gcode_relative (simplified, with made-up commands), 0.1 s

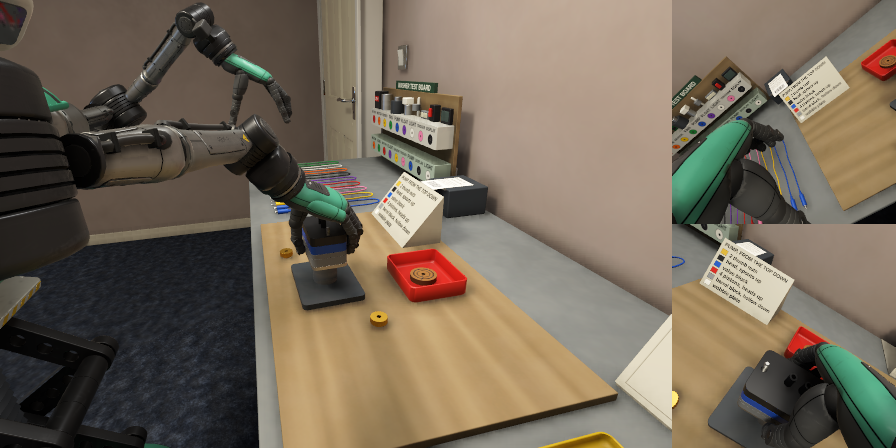R 564 25 893, -1 23 -97, 99 10 2, 59, tips 15 10 124, 21 85 126, 4 84 125, -13 83 121, -28 81 109. L 489 325 1067, 0 0 -100, -100 0 0, 96, tips 15 12 123, 21 -106 124, 4 -106 125, -12 -107 122, -28 -104 102. Camera 472 -537 1165, 19 90 -39, 98 -22 -3

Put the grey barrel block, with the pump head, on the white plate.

T1 G91 G1 X0.2 Y0.1 Z3.7 A0.0 B0.0 C0.0 S77.6
T1 M100 (thumb) 0.0 -1.8 0.0
T1 M100 (index) 0.0 3.4 0.0
T1 M100 (middle) 0.0 2.9 0.0
T1 M100 (ring) 0.0 2.5 0.0
T1 M100 (little) 0.0 3.5 -0.5
